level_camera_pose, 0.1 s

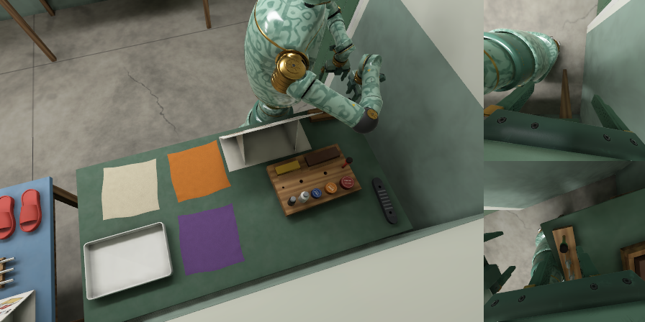R 511 1058 781, -1 100 0, 19 0 -98, 44. L 471 1153 965, 0 100 0, 100 0 5, 110. Base. Camera 2000, 0 92 39, 100 0 0
R628765445499600500519500402044 L618788491500600500600500505110 B500500500

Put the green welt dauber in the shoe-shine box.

R628766445500600500519500402044
